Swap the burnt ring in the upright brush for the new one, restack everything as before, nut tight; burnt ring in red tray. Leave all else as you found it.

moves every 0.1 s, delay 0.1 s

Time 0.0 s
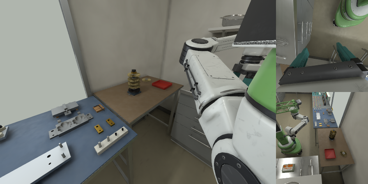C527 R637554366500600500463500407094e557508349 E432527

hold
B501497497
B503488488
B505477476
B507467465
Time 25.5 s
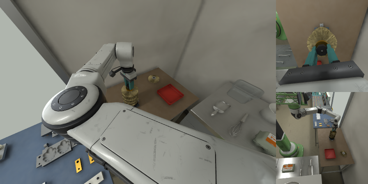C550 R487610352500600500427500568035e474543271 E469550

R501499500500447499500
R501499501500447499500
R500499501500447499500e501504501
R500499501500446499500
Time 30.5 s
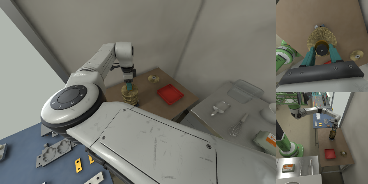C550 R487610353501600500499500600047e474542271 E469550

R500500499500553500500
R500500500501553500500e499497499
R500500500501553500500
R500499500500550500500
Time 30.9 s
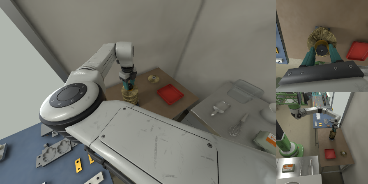C550 R487610353500600500570500571047e474541272 E469550

R501499500500532500500
R501499500
hold
R500500500500500500460
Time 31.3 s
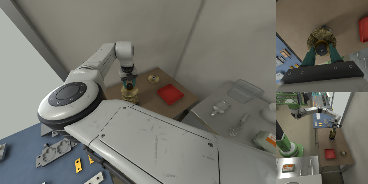C550 R487609353501600500595499531047e474541272 E469550

R500500500500500500460
R500500500500500500460
hold
R500499500500500500460
R500499500500500500465
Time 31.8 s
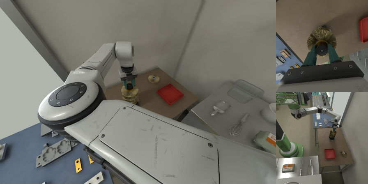C550 R487610353501600500595499531035e474541272 E469550

R500499500500496500500
R500499500500478500500e500497501
R500499500500458500500
R501499500500449500500
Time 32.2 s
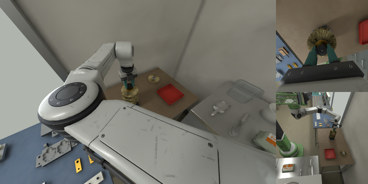C550 R487610353501600500590499543035e474540272 E469550

R501499500499447500500e501501501
R501499500499447500500
R501499500499447499500e500500499
R501499500499447499500
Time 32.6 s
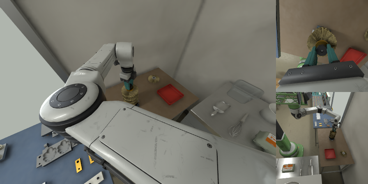C550 R487610353500600501535499594035e474542271 E469550

R501499500499446499500
R501499500499446499500e500501499
R501499500500447499500
R501499500500447499500
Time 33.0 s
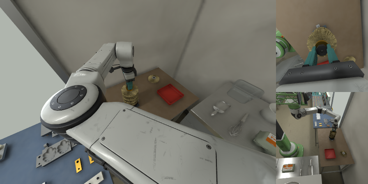C550 R487610353500600500458499591035e474542271 E469550

R501499500500446499500e501504501
R501499500500446499500
R501499501500447499500e501502501
R501499501500447499500
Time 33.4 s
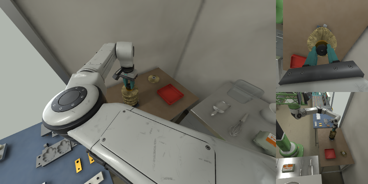C550 R487610352499600500406499535035e474543271 E469550

R500499501500447499500e500501499
R500499501500446499500
R500499501500446499500
R500499501501447499500e500504499
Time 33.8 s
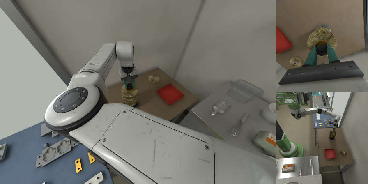C550 R487610352499600500409499459035e474544271 E469550

R500499501501447499500
R500499500501446499500e500503500
R500499500501446499500
R500499500501447499500
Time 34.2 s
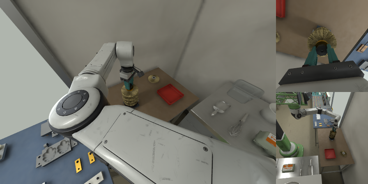C550 R487609352500600499465499406035e475545271 E469550

R500499500501447499500e500504499
R500499500501446499500
R500499500501446500500
R500499500501447500500e500505498
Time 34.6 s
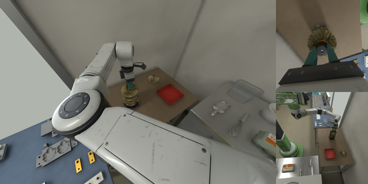C550 R487610353500600499542499409035e475547271 E469550

R500499500501450500500
R500499500501468500500
hold
hold
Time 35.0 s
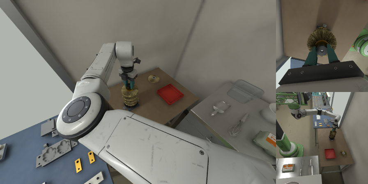C550 R487610353501600500589499454035e475550271 E469550

hold
R500499500501500500512
hold
hold
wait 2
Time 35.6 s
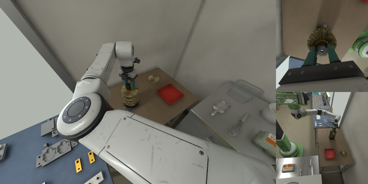C550 R487609353501600500589499455042e475550271 E469550

R501500500500500500500
R500500500500512500500
R500500500500533500500e499494500
R500499499500547500500
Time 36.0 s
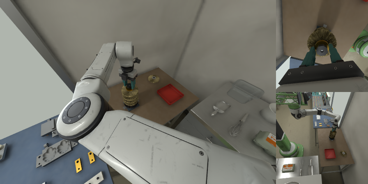C550 R487609353501600500586500449047e475550271 E469550

R500499500500552500500
R500500500500553500500e499495500
R500500500501554500500
R500499500501554500500
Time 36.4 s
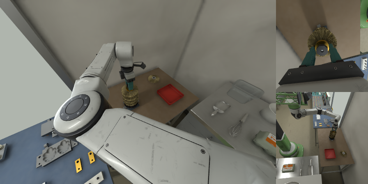C550 R487610353501600500530500405047e475547271 E469550

R501499500500553500500e499495499
R501500500500553500500
R500500499500553500500e499494500
R500499500501553500500
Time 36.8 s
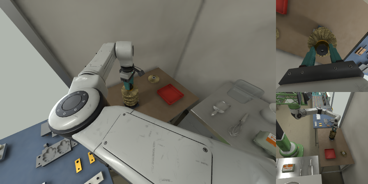C550 R487609353501600500454500411047e475546271 E469550

R500499500501553501500
R500500500500553500500e500496501
R500500500500554500500
R500499500500554500500
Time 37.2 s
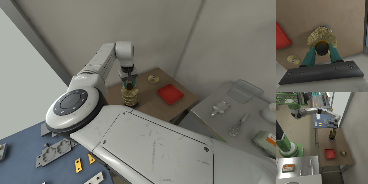C550 R487609353501600500405501470047e474544271 E469550

R500500499500553501500e499495499
R500500500501553500500
R500499500501553500500
R501499500500553500500e500497501
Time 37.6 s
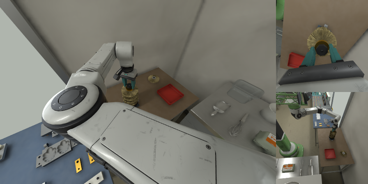C550 R487609353501600500411500546047e474543271 E469550

R501499500500553501500
R500500500500553500500e500496501
R500500500500554500500
R500499500501554500500
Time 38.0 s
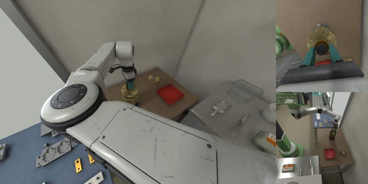C550 R487609353501600500470500595047e474541272 E469550

R501499500501553500500e499497498
R500500499500553500500
R500500500500553500500
R500500500500553500500e500498500
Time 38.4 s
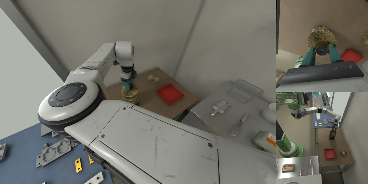C550 R487609353501600500546500589047e474541272 E469550

R500499500501553500500
R500499500501542500500
R500500500500521500500
hold
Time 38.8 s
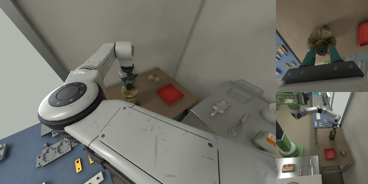C550 R487609353501600500593499536047e474541272 E469550

hold
R500499499500500500460
R500499500500500500460
R500499500500500500460
hold
R500500500500500500460
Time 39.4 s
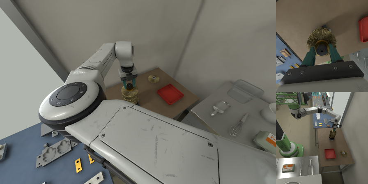C550 R487609353501600500595499531043e474541272 E469550

R500500500500500500465
hold
hold
R500500500500488500500e500497501
R500500500500467500500
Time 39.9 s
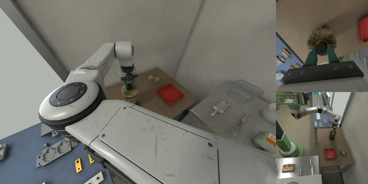C550 R487609353501600500595499531035e474541272 E469550

R501500500500452500500
R501500500500448500500e500501500
R501500500500447500500
R500500500500447500500
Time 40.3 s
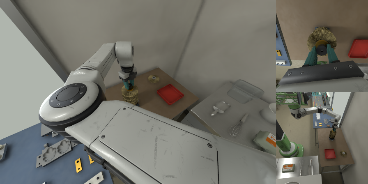C550 R487609353501600500561499579035e474541272 E469550

R500500500500446500500e500501500
R501500500499446500500
R501500500499447500500
R501500500500447499500e500501500
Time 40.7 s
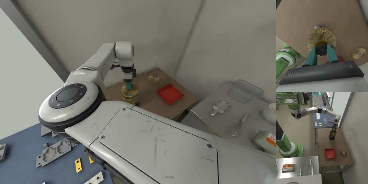C550 R487609353500600500486500599035e474541271 E469550

R501500500500447499500
R501500500499447499500
R501500500500446499500e501504502
R501500500500446499500
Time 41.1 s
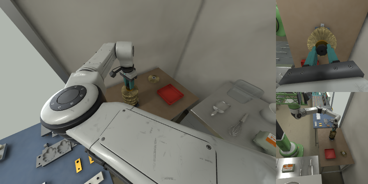C550 R487609352500600500421500561035e474542271 E469550

R501500500500447499500e500502500
R500500501500447499500
R500500501500446499500
R500500501500446499500e501504500
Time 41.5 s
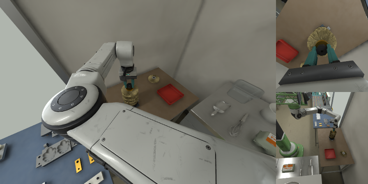C550 R487609352499600500401499487035e474543271 E469550

R500500501500447499500
R500500501500447499500e500502498
R500500501501446499500
R500500500501446499500
